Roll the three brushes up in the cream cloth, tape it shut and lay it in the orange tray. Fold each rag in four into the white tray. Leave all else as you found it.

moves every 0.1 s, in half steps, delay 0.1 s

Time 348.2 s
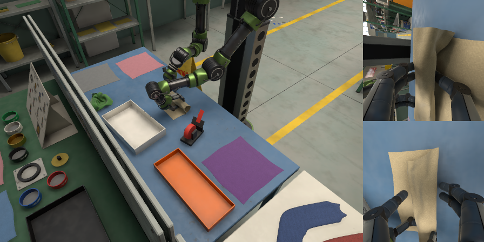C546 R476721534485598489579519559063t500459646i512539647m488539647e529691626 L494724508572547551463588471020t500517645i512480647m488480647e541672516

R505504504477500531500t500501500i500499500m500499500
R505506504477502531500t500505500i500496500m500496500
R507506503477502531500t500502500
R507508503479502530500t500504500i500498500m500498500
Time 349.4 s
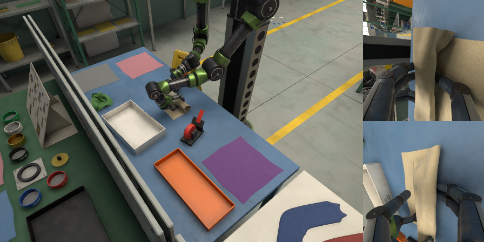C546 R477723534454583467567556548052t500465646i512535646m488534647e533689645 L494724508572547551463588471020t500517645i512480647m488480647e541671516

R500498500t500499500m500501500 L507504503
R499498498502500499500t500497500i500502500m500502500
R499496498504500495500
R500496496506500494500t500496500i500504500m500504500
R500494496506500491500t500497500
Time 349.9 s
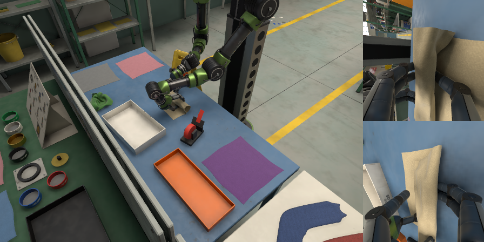C546 R477723534456584468568555549056t500463646i512536646m488536646e533689645 L494724508572547551463588471020t500517645i512480647m488480647e541672516

R500494496508498490500t500496500i500504500m500504500
R498494497509498487500t500496500i500504500m500504500 L504502502
R498496497509498487500t500496500i500504500m500504500
R498498497510500486500t500496500i500504500m500504500
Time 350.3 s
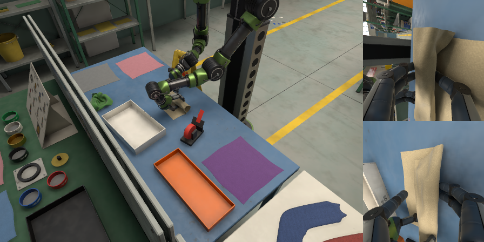C546 R476722533461588472571548552064t500459646i512540646m488540647e533690642 L494724508572547551463588471020t500517645i512480647m488480646e541672516

R500500496512500485500t500496500i500504500m500504500
R498500494513498483500t500496500i500504500m500504500 L506502501
R497504495514498481500t500496500i500504500m500504500 L506500501m500509498
R497508495514500481500t500497500i500504500m500504500
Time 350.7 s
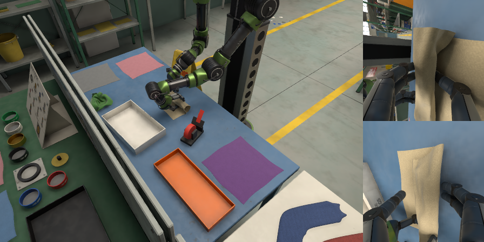C546 R476722533469593478574538555073t500454646i512544646m488544647e532691637 L494724508573546551464589471020t500518645i512481647m488480646e541671516

R500510496513500483500t500497500
R501508497510500486500
R502504499507500489500 Lm500509497
Rm500501500
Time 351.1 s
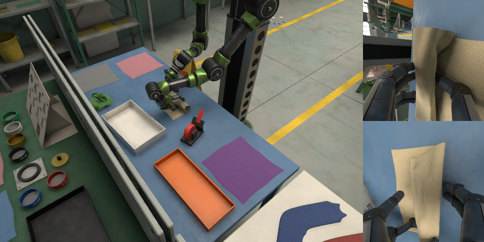C546 R476724532478596484577527558078t500452646i512547647m488547647e531691631 L495724508573546551464589471020t500518645i512481647m488481647e541671516

hold
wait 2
R502500499502500499500
R502502499503500498500
R500504500506500494500
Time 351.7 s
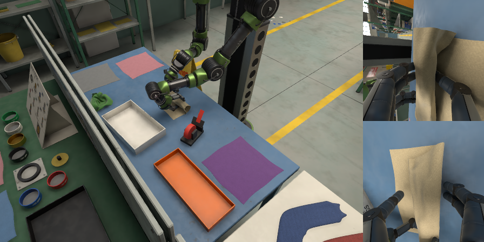C546 R476724532481597486578524558079t500451646i512547646m488548647e530691629 L495724508573546551464589472020t500518645i512481647m488481647e541671516

R500504500506500491500t500501500i500499500m500499500
R500506500509500487500
R500508500510500486500
R500510500511500484500t500501500
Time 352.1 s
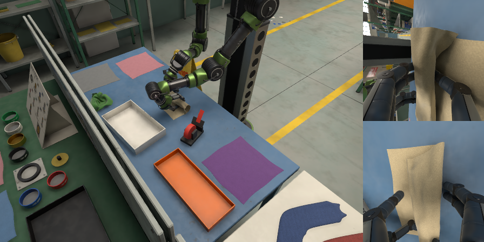C546 R476725532485598489579518559079t500451646i512547646m488547647e529691626 L495724508573546551464589472020t500518645i512481647m488481646e541671516

R500508500511498484500
R502508499511498484500m500499500
R502506499510500486500
R500504500508500490500
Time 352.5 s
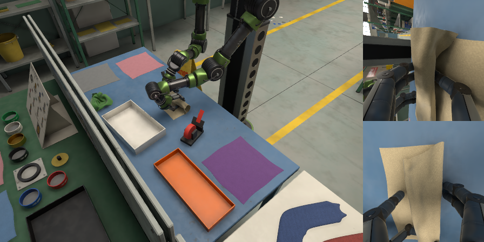C546 R476727532494600495580508560078t500452646i512547646m488547647e527691622 L495724508573546551464589472020t500518645i512481647m488481646e541671516

R501502502506500494500
hold
hold
hold
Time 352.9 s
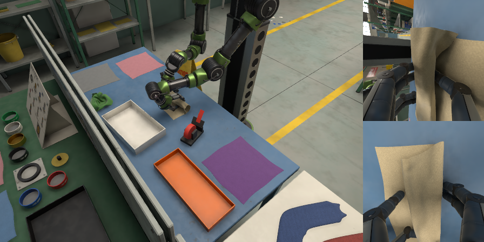C546 R476728532499600500580500560077t500452646i512547646m488546647e526691619 L495724508573546551464589472020t500518645i512481647m488481646e541671516

R503500501t500502500i500498500m500499500
R504500502t500505500i500496500m500496500
Ri500495500m500495500
R505500504t500502500i500498500m500498500
Rt500505500i500495500m500496500
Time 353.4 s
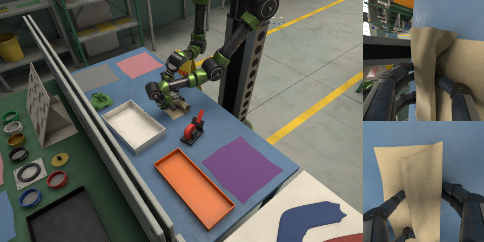C546 R476728532500600500580500560070t500456646i512543646m488543647e526691619 L495724508573546551464589472020t500518645i512481647m488481646e541671516

R505498504t500505500i500495500m500495500
R506498501i500495500
R507498503t500505500i500495500m500495500
Rt500505500i500495500m500495500
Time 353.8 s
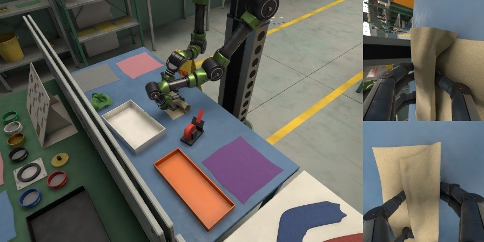C546 R477728533500600500580500560062t500460646i512539646m488539647e526691620 L495724508573546551464589472020t500518645i512481647m488481646e541671516

R505498504t500505500i500495500m500495500
Rt500505500i500495500m500495500
R504500502t500505500i500495500m500495500
R504500502t500505500i500495500m500495500
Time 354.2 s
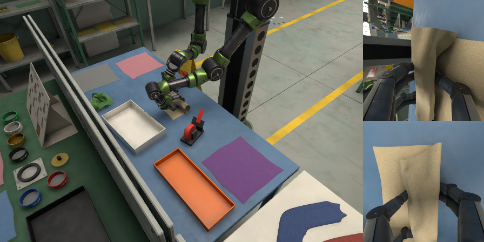C546 R477728533499600500580500560050t500466646i512533647m488533647e527691620 L495724508573546551464589472020t500518645i512482647m488481646e541671516

R505500504t500502500i500498500m500498500
Rt500506498i500496499m500496499
R505498504t500508498i500494499m500494499
hold
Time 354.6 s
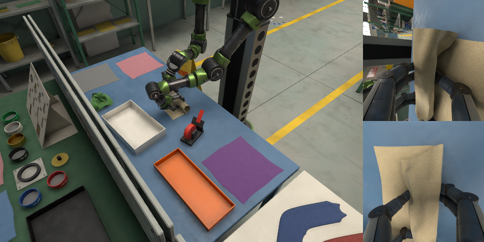C546 R478728533499600500580500560041t500471645i512530646m488529646e527691621 L495724508573546551464589472020t500518645i512482647m488481646e541671516

hold
R503500501t500504500i500495500m500497500
Rt500504500m500497500
Rm500497500
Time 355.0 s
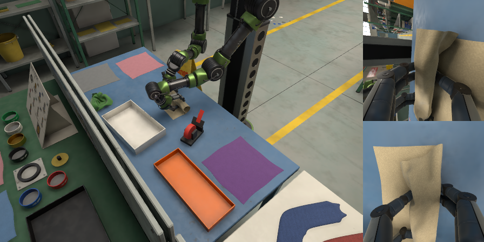C546 R478728534499600500580500560033t500475644i512527646m488525646e527691621 L495724508573546551464589472020t500518645i512482647m488481646e541671516

Ri500496499
hold
hold
Rt500502500
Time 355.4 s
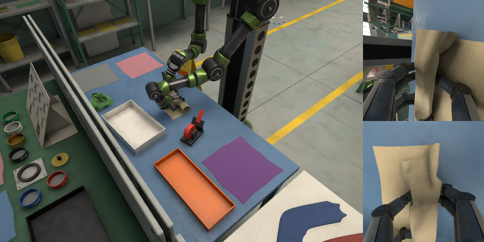C546 R478728534499600500580501560031t500476645i512526646m488523646e527691621 L495724508573546551464589472020t500518645i512482647m488481646e541671516

Rt500501500i500498500m500501500
hold
Rt500501500
hold
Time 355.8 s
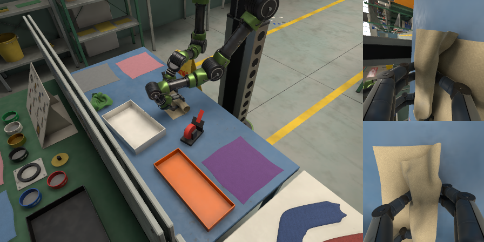C546 R478728534499600500580500560031t500476645i512526647m488523646e527691621 L495724508573546551464589472020t500518645i512482647m488481646e541671516

Rt500500501
hold
hold
hold
Rt500501499
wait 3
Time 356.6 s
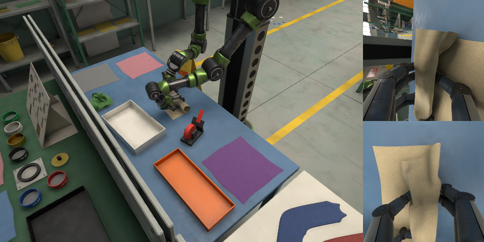C546 R478728534499600500580500560032t500475645i512525647m488524646e527691621 L495724508573546551464589472020t500518645i512482647m488481646e541671516

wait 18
Rt500503499i500497499m500498500
Rt500507499i500494499m500496500
Rt500508498i500493498m500494499
hold
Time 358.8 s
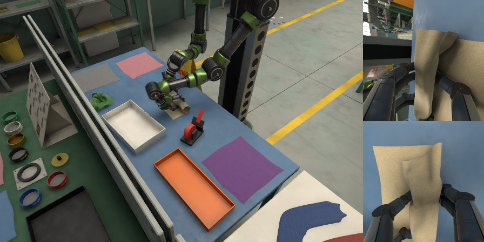C546 R478728534499600500580500560028t500478645i512524646m488522646e527691621 L495724508573546551464589472020t500518645i512482647m488481646e541671516

Rt500506498i500494499m500496499
hold
Rt500504499
Rm500498500
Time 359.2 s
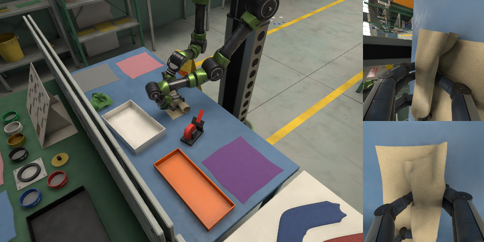C546 R478728534499600500580500560020t500482644i512520646m488518645e527691621 L495724508573546551464589472019t500518645i512483647m488481647e541671516

Rt500502500
Rt500501501i500498500m500500501
R501498502501500497500t500500501i500499500 Lt500494498i500505498m500508498
R500498500504500495500 Lt500495499i500503499
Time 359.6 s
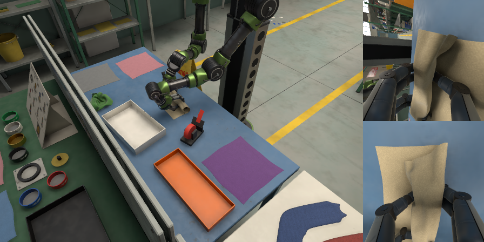C546 R478728534500600500580500560018t500483644i512519646m488518646e527691621 L495724508573546551464589472012t500515644i512487645m488484645e541671516

R500496500506500491500 Lt500494498i500504499m500506499
R499496498510500486500
R499494498513500483500t500500501 Li500504499m500507499
R499494498515500479500 Lt500493498
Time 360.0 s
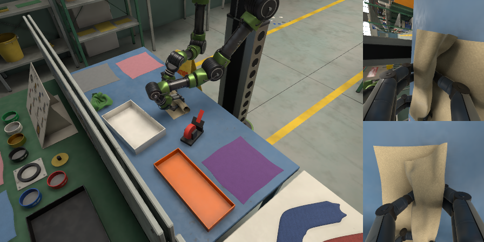C546 R478728534505600504580493560020t500482645i512519646m488518646e526691618 L495724509573546551464589472012t500515644i512487645m488484646e541671516

R499494498517500478500 Lm500507498
R499494498517500478500 Li500505498
R499494498517500478500 Lt500492497
R497496499517500478500i500499501 Lm500508498
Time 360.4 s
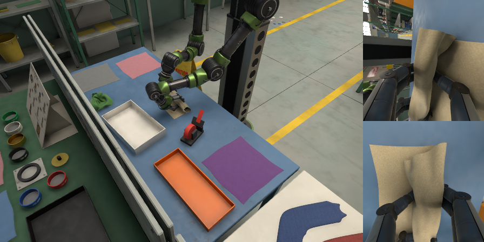C546 R478727533518597513578478559020t500482646i512519646m488519646e522690611 L495724508573546551464589472012t500515645i512487646m488484646e541671516

R498496497517500478500
R496496498517500478500
R496496498517500478500
R497496499517500478500m500499500
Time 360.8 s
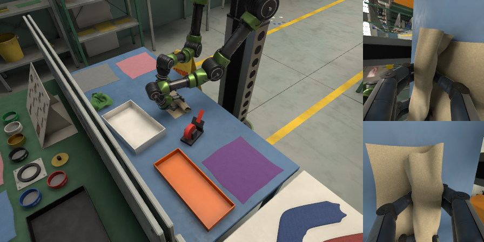C546 R478726533529593522574464556020t500482646i512519647m488519646e517688604 L495724508573546551464589472012t500515645i512487645m488484646e541671516

R499496498517500478500t500501499
R498496497517500478500
R496496498517500478500
R496496498517500478500t500501500
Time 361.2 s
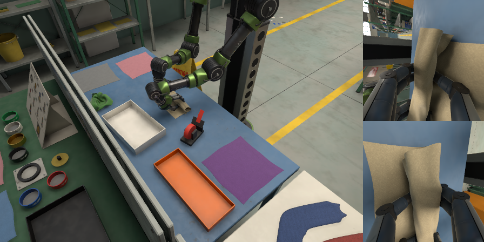C546 R477726533541586531569449552020t500482645i512519647m488519647e512686597 L495724508573546551464589472012t500515645i512487645m488484646e541672516

R496496498515500479500
R496496498515500479500
R496498498515500479500
R498498497517500478500
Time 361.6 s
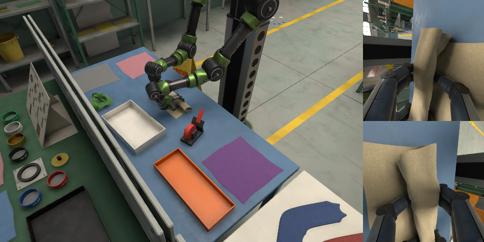C546 R477725532553575540560434545019t500482645i512518647m488519647e506682591 L495724508573546551464589472012t500515645i512488645m488484646e541672516

R498498497515500479500
R499498498513500483500 Li500504499
R497498499509500487500
R500498500506500491500 L502498503t500494498i500504499
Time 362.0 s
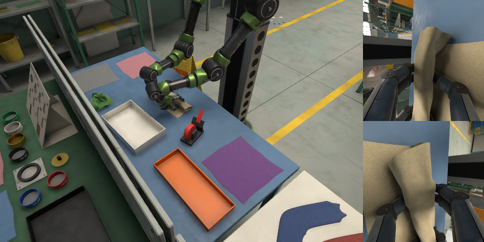C546 R476725532561565546551424539019t500482645i512518647m488519647e501678585 L495724508573546551464589472007t500512644i512489645m488488646e541672516

R501498502 Lm500505498
hold
Li500504499
hold
Lt500494498i500504499
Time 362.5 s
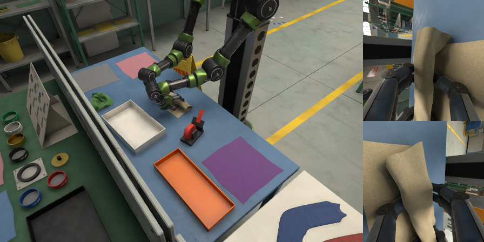C546 R476725532563562547549421537019t500482645i512518647m488519647e500677583 L495724509573545551464589472006t500512644i512489645m488488646e541672516

hold
hold
hold
hold
Rt500498500i500501500m500501500
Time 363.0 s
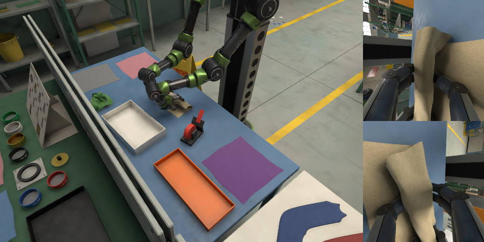C546 R476725532563562547549421538019t500482645i512518647m488519647e500677583 L495724509573545551464589472006t500512644i512490645m488488646e541672516

R503496501t500497500i500502500 Li500504499
R504494502t500496500i500503500m500502500
R505492504t500495500i500504500m500503500 Lt500494498m500506498
R505492504t500497500 Li500503499
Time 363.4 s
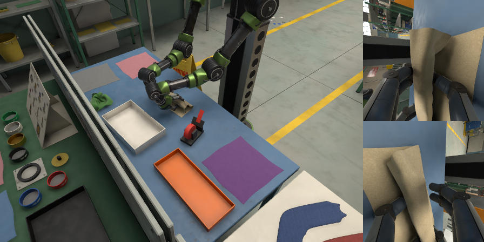C546 R476725532563562547549421537024t500479645i512520647m488520647e500677583 L495724509573545551464589472000t500508643i512492645m488491644e541672516

R505492504t500495500i500505500m500505500 Lt500497499m500503500
R505492504t500497500i500503500m500503500 Lt500497499i500503499
R506492506502502499500t500495500i500505500m500505500
R504492507t500498500i500503500 Lm500502499
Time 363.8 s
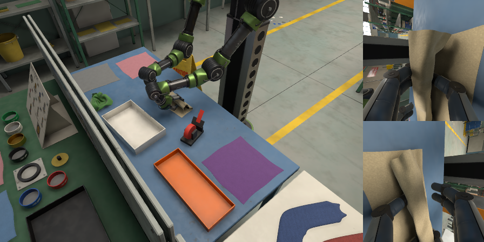C546 R477723533563562547549421538033t500474646i512524647m488524647e500677584 L495724509573545551464589472000t500506642i512493645m488493644e541672516

R499494513t500497500i500504500m500504500 Lt500497499i500503499m500503499
R491494520500502500500m500503500
R485496528500504500500
R479496534t500499500i500502500m500502500
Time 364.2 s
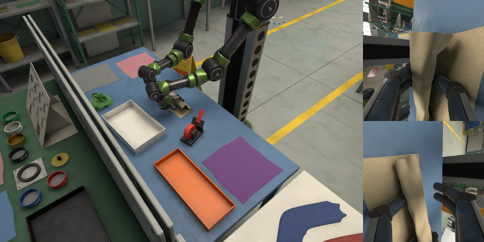C546 R476723535564561547549421536040t500470646i512528647m488528647e500678585 L495724509573545551464589472000t500506642i512494644m488494644e541672516

R475498539501506502500t500499500
R475498539501506502500t500498500
R474496540499506503500m500501500
R473496543498506501500i500501500m500501500
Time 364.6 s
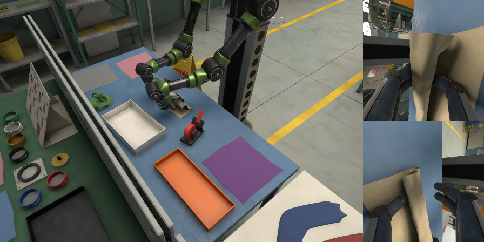C546 R472722541565562545551421534043t500469646i512530647m488529647e500679589 L495724509573545551464589472000t500506642i512494644m488494645e541672516

R471498544498508501500
R471498547499508503500
R471498544498508504500
R476498541498506504500m500501500
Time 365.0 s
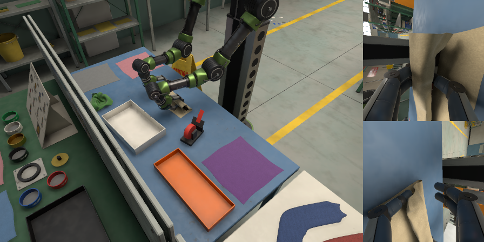C546 R467722548566563541553422533045t500468646i512530647m488530647e499681593 L495724509573545551464589472000t500506642i512494644m488494644e541672516

R482498531499506503500
R488498522
hold
hold
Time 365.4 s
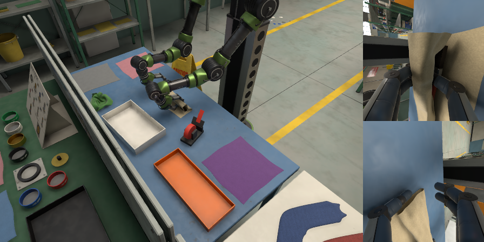C546 R463722553567564538556423532045t500468646i512530647m488531647e499682596 L495724509573545551464589472000t500506642i512494644m488494644e541672516

hold
hold
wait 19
R501498502499500503500 L503498501498500501500
R501496502496500505500t500499500i500502500m500501500 L503498501496500505500
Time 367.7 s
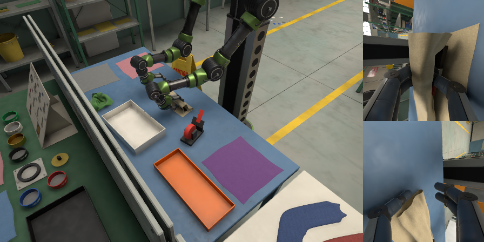C546 R463722553567564539556423532045t500468646i512530647m488531647e499682596 L495724509573545551464589472000t500506642i512494644m488494644e541672516

R501494502494500509500 L502498499492500510500
R502492503493500511500t500498500m500502500 L502498499491498515500
R502490503491500515500 L502496499488498519500
R501488502490500518500t500498500i500502500m500502500 L503496501487498520500
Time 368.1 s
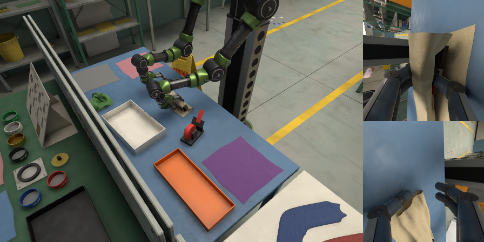C546 R463721554564568537559426534047t500467646i512532647m488532647e500683598 L495724508571551549460586468000t500506642i512494644m488494644e543674517

R501488502488500519500 L500496500485498521500
R499486503488500519500t500498500i500502500m500502500 L500496500484498524500
R500488504488500519500 L502496499484498524500
R502486503488500519500t500498500i500502500m500502500 L502496499484498524500
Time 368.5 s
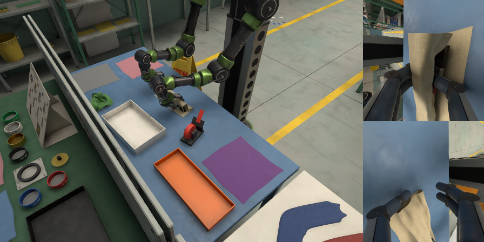C546 R463720554557575533565434538050t500466646i512533647m488533647e504685601 L494724508564561546452579462000t500506642i512494644m488494644e549678520

R502488503491500520500 L502496499484498524500
R501488502490500521500t500498500i500502500m500502500 L502498499484500524500
R501488502488500519500 L503498501484500524500
R503488501488500519500t500498500i500502500m500502500 L501498502483500522500
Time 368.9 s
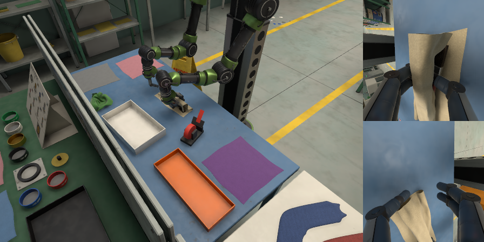C546 R462718554547584527573446542054t500464646i512535647m488535647e508687604 L494724508552576539441565453000t500506642i512494644m488494644e556682523

R504490500488500519500 L501498502483500522500
R506490498488500519500t500498500i500503500m500502500 L503498501483500522500
R505490497488498519500m500502500 L503498501483500522500
R507490496488498519500t500498500i500503500m500503500 L504500502483500522500
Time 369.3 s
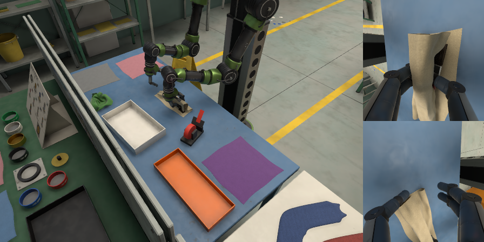C546 R462717554537591521579458545057t500462646i512536647m488536647e513689608 L494724508542585531433552448000t500506642i512494644m488494645e563685526

R507492496490498521500t500498500m500502500 L504500502483500522500
R508492497490498521500t500498500i500502500m500502500 L504500502484500524500
R507492496488498519500t500498500 L503498501484500524500
R507492496488498519500t500498500i500502500m500502500 L504498502483502522500
